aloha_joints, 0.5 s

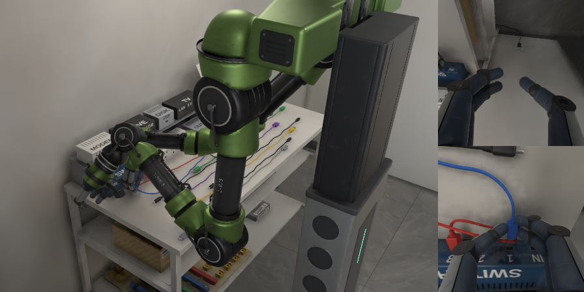R joints -29 31 58 -37 -99 -69, 604 -2 813, 8 5 -100, -14 99 4, 9, tips 0 -12 144, 12 13 146, -12 14 147. L joints -3 -4 129 -41 -99 -95, 493 276 971, 43 -1 -90, 1 100 0, 24, tips 0 21 145, 12 -20 147, -12 -20 147. Torso joints 642. Base. Camera -354 920 1764, 48 -71 -51, -82 -57 3
[-0.047, -0.067, 2.253, -0.721, -1.723, -1.656, 0.19, 0.000, 0.021, 0.145, 0.012, -0.020, 0.147, -0.012, -0.020, 0.147, -0.509, 0.538, 1.020, -0.643, -1.719, -1.210, 0.07, 0.000, -0.012, 0.144, 0.012, 0.013, 0.146, -0.012, 0.014, 0.147, 0.642, 0.000, 0.000, 0.000]

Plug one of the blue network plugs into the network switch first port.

[-0.047, -0.066, 2.253, -0.721, -1.722, -1.656, 0.19, 0.000, 0.021, 0.145, 0.012, -0.020, 0.147, -0.012, -0.020, 0.147, -0.498, 0.532, 1.024, -0.643, -1.673, -1.190, 0.00, 0.000, -0.001, 0.140, 0.012, 0.005, 0.143, -0.012, 0.002, 0.142, 0.642, 0.000, 0.000, 0.000]
